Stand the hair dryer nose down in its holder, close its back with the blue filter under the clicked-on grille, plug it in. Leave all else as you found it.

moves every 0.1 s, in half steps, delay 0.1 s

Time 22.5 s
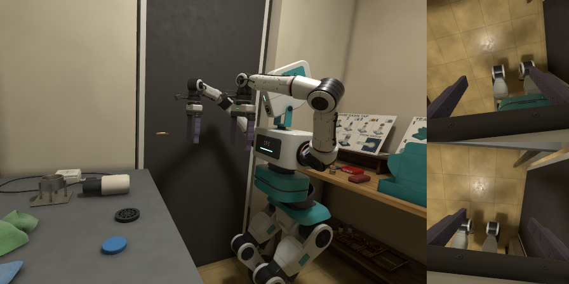C508 R475540501500600500465500594128e515486563 L529537460500600500465500594128e585482412

hold
R500496500 L500496500
R500488500e500488500 L500488500e500488500
R500476500e500474500 L500476500e500474500
R500464500e500464500 L500464500e500464500
R500454500e500460498 L500454500e500460502
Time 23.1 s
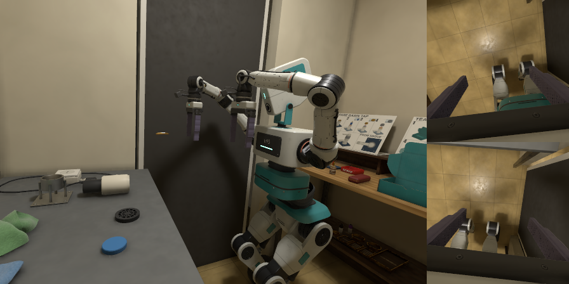C508 R475535501500600500465500594128e515483563 L529533460500600500465500594128e585480412

R500450500e501458496 L500448500e500458502
R500456500e502458498 L500454500e500458502
R500460500e500460500 L500462500e500460500
R500460500e500460500 L500462500e500460500
R500460500e500460500 L500460500e500460500
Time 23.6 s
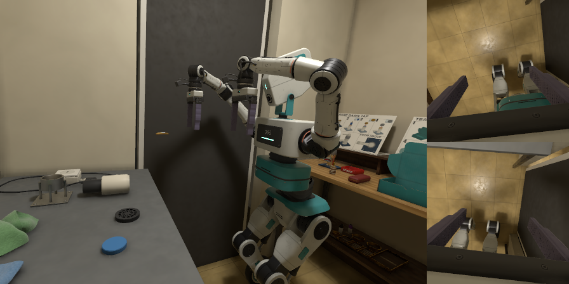C508 R475523501500600500465500593128e515472563 L529520460500600500465500594128e585468412

R500462500e500460500 L500462500e500460498
R500462500e498460502 L500462500e500460498
R500458500e500460500 L500458500e500458500
R500458500e500460500 L500458500e500460500
R500462500e500460500 L500462500e500460500
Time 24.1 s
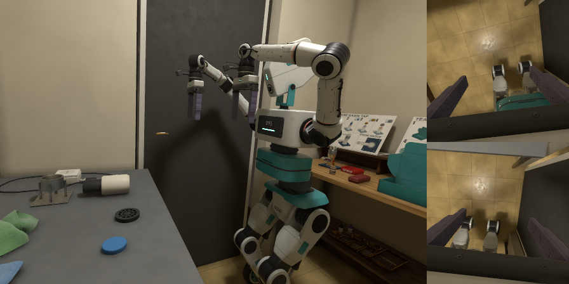C508 R475511501500600500465500594128e515461563 L529509460500600500465500594128e585457412

R500464500e500460500 L500462500e500460500
R500462500e500460500 L500460500e500460500
R500458500e500460500 L500460500e500460500
R500462500e498460502 L500464500e500460498
R500474500e497462505 L500474500e499462496
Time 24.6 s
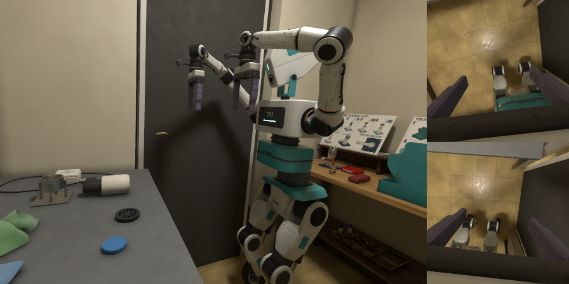C508 R475500501500600500465500594128e515450563 L529498460500600500465500594128e585446412

R500488500e498476502 L500486500e499478496
Le500494500
hold
hold
hold
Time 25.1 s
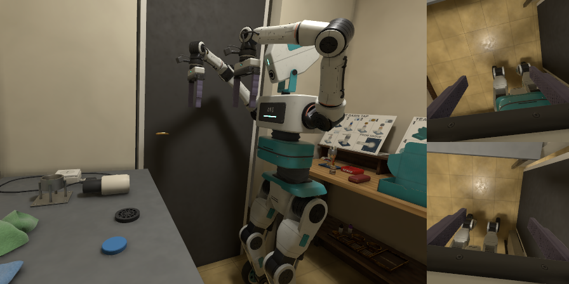C508 R475498501500600500465500594128e515445563 L529495460500600500465500594128e585441412

hold
B500500502
B501500507
B502500515
B502500523
R500500498 L500500498 B503500531
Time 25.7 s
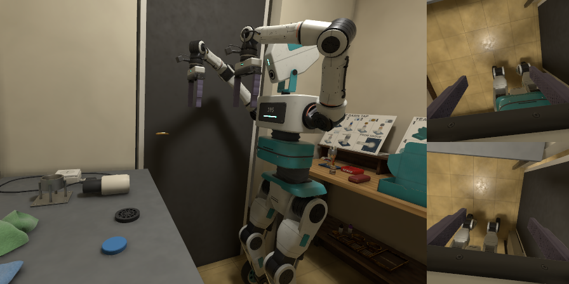C508 R475498498500600500462500593128e513444561 L530495459500600500462500593128e587441411

R502498498 L502500498 B504500539
B505500546
B506500552
B506501558
B506501563
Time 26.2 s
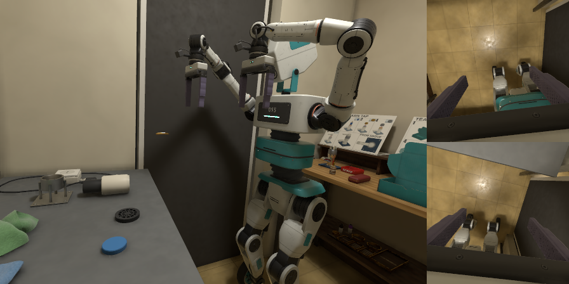C508 R478498477500600500448500586128e505444545 L538495446500600500448500586128e601441409

R502500498 B507500568
L502500500 B508500572
B508501575
B508501578
B508500580
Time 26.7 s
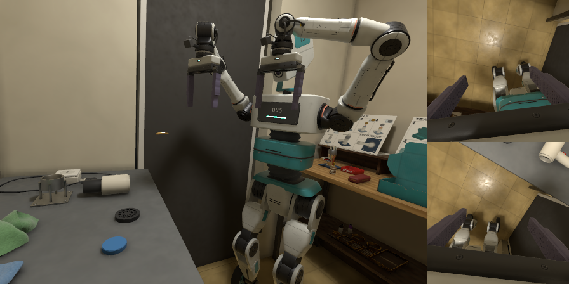C508 R487498446500600500430500571128e498445516 L553495431500600500430500571128e627441410

B509500581
B509501581
B508501580
B508501579
B508500577
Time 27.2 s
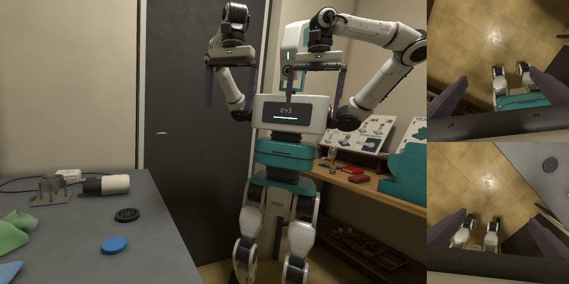C508 R513498408500600500410500543128e499445481 L580495416500600500410500543128e654441420

B508500574
B507501570
B507501565
B507500561
B506500555
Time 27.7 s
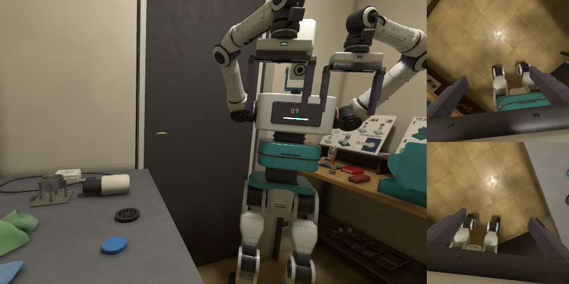C508 R543498386500600500401500516128e509445451 L605495412500600500401500516128e675441436

B505500549
B504500542
B504500535
R498500500 B503500528
L498500498 B502500520
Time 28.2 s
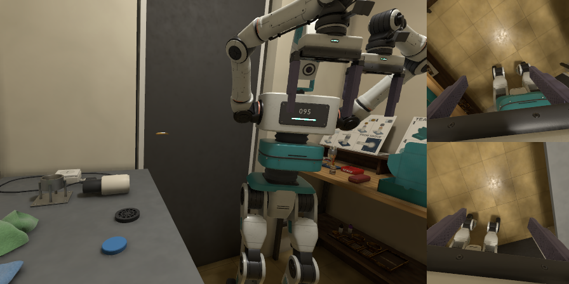C508 R565498376500600500400500498128e520445434 L621495413500600500400500498128e686441449

R498500500 B501500512
R496500501 B502500504
L498500500 B510500500
B525500500
B540500501
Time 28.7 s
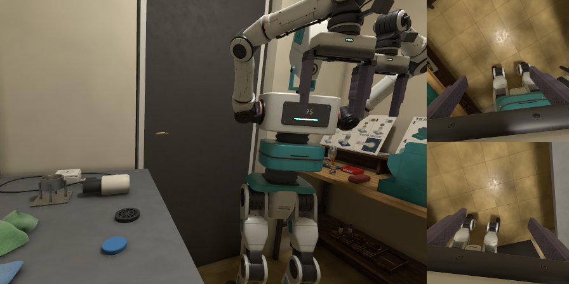C508 R569498373500600499400500494128e522444429 L624495412500600500400500494128e688441450

R503504491 B550500501
B553500500
B548500500
B537500500
B522500500
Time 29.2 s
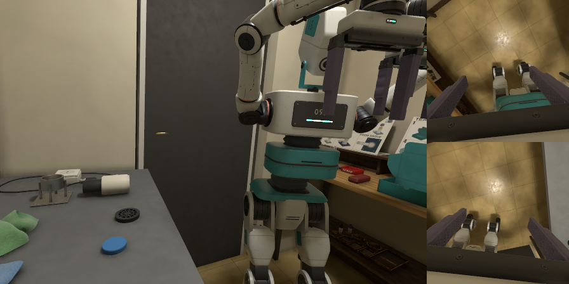C508 R571498346500600500400500494128e524444404 L626495385500600500400500494128e689441425

B507500498
B500500491
B500500479
R498500498 B503500466
B505500454
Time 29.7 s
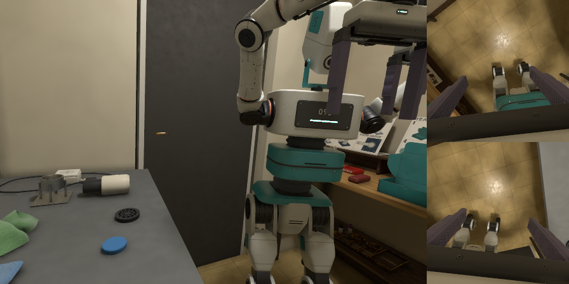C508 R568497342500600500400500497128e522444400 L624495380500600500400500497128e688441416

R496502499 L498500498 B506500444
B507500437
B507500431
R500500500 L498500498 B508499427
B508499425
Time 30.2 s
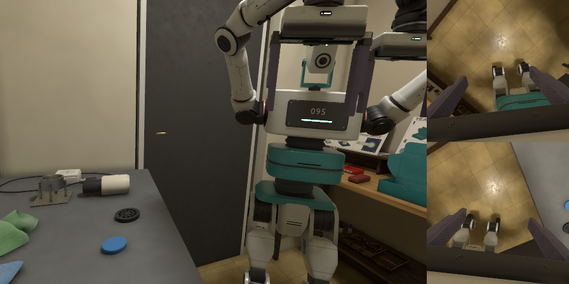C508 R540498348500600500402500519128e508445415 L603495372500600500402500519128e674441394

B508500426
B507500429
B506499435
B506499442
B505500451
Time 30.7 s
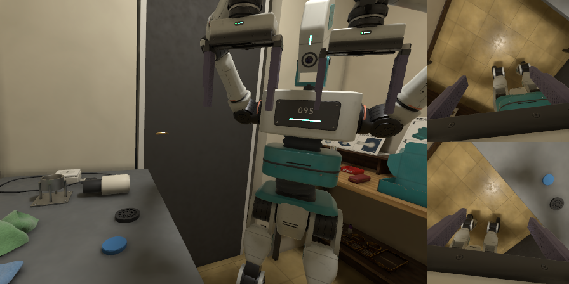C508 R511498362500600500410500543128e496444437 L578495369500600500410500543128e650441371

L502500500 B504500462
L504500499 B503500474
R502498500 B501500486
R502500498 L502500500
hold
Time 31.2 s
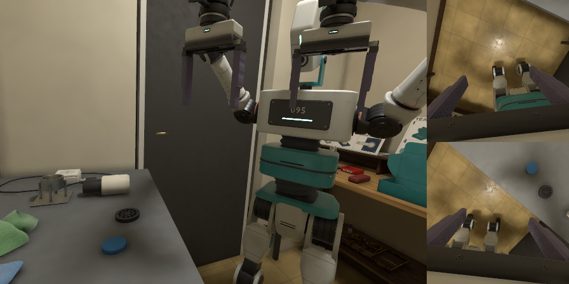C508 R496498374500600500418500557128e493444448 L563495371500600500418500557128e637441363

hold
hold
hold
R488508514498516500500
R477518531496536503496
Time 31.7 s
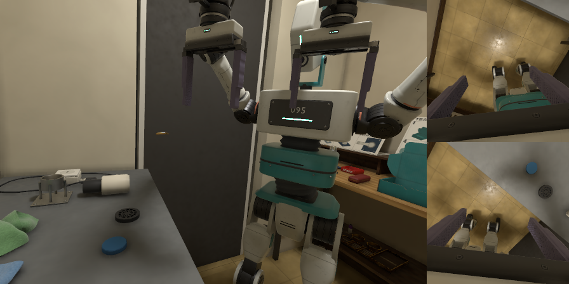C508 R496498374500600500418500557128e493445448 L563495371500600500418500557128e637441363

R465526545493552505500
R459532552493562505494e462498570
R455534557493566505500e454512569
R453536557493568505500e458518569
R454536559493568505500e457528565
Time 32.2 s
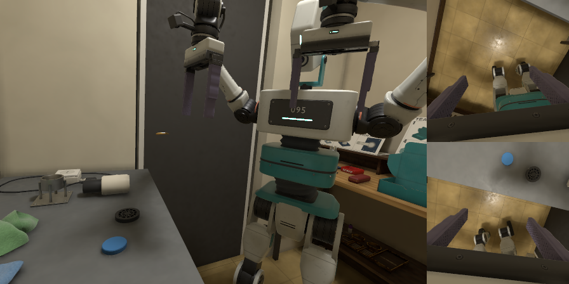C508 R487505386494600495455502589122e484444464 L563495371500600500418500557128e637440363

R454534559491568506496e454538561
R454534559491568504500e456542561
R454536559488568502497e465540563
R455536557486568502500e469544565
R455534557484568501500e471550566
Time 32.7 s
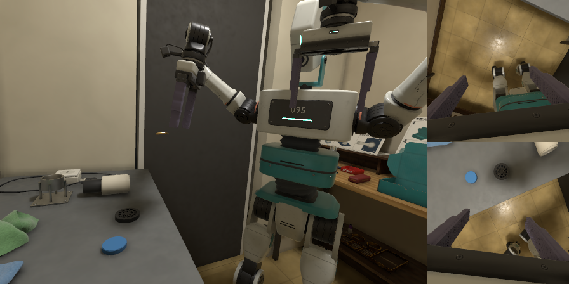C508 R474515403485599491518511598115e473454483 L563495371500600500418500557128e637441363

R455534557484568501500e473556566
R454536559484568501496e479560565
R454536559484568501500e487558561
R454534559484566501497e488566559
R456534559482566501500
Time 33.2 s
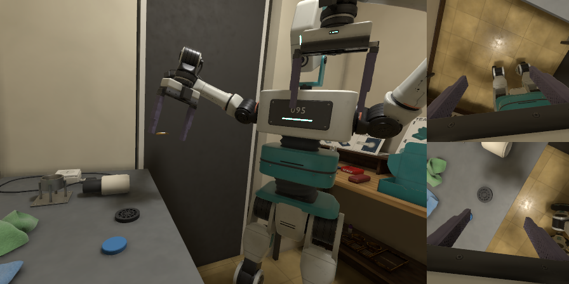C508 R461525419477597487573526563111e467470501 L563495371500600500418500557128e637441363

R454536559480566500500
R453536557477564498500
R455536557475564496496
R455536557475564496500
R455534557475564496500
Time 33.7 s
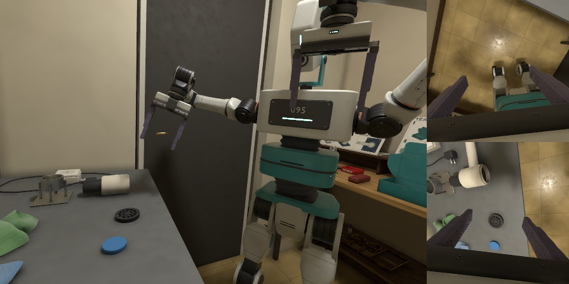C508 R449535435470594483595531502104e468491519 L563495371500600500418500557128e637441363

R455536555473564499500
R452542551473564499496
R451550541473562497500
R450558527473562495500
R451572509473558495500
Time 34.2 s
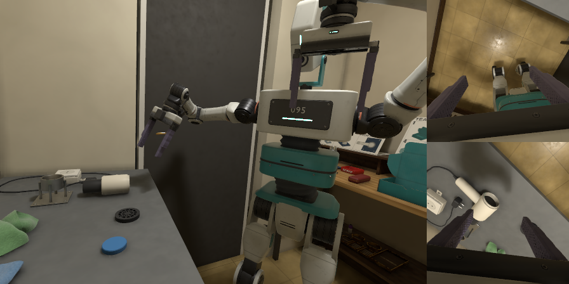C508 R436547450461590480577520440100e477510532 L563495371500600500418500557128e637441363

R454578492473554497500e506488511
R463566486479542498500e494472501
R476546488486526499500e491474494
R486522492492514499500
R495506497496504501500
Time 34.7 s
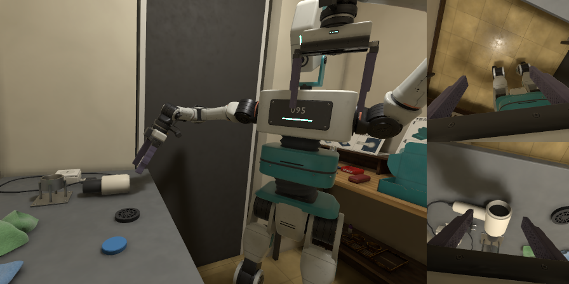C508 R425565449456587480543501410100e478508534 L563495371500600500418500557128e637441363

hold
hold
hold
hold
R502498498
hold
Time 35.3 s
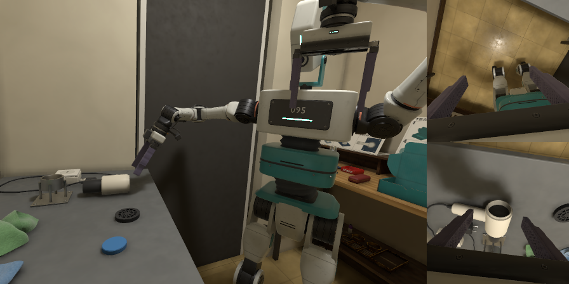C508 R424565449455587479542500409100e478507534 L563495371500600500418500557128e637441363

hold
hold
R488522492500498502497
R477542486
R473552487500498500500e480476479
R475550486e480476477
